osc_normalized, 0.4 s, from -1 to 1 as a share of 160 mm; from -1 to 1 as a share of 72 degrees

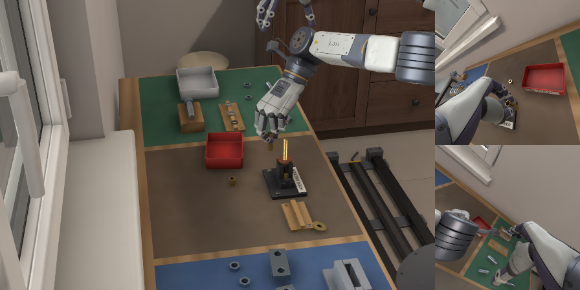R 559 -132 292, 0 0 -100, 100 0 0, 96, tips 15 -12 123, 21 106 124, 4 106 125, -13 107 122, -28 104 102. L 630 24 87, 0 0 -100, -84 -54 0, 6, tips 15 -36 124, 24 -58 125, 7 -57 124, -10 -43 56, -22 -41 51. Camera 910 1275 867, -10 -84 -53, -99 14 -3

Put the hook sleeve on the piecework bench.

[0.000, 0.000, 0.000, 0.000, 0.000, 0.000, -1.00, 0.000, 0.000, 0.000, 0.000, 0.000, 0.000, 0.000, 0.000, 0.000, 0.000, 0.000, 0.000, 0.000, 0.000, 0.000, 0.013, -0.076, -0.170, 0.000, 0.000, 0.000, 1.00, -0.001, -0.006, -0.006, 0.000, 0.000, 0.000, 0.000, 0.000, 0.000, 0.000, 0.000, 0.000, 0.000, 0.000, 0.000]
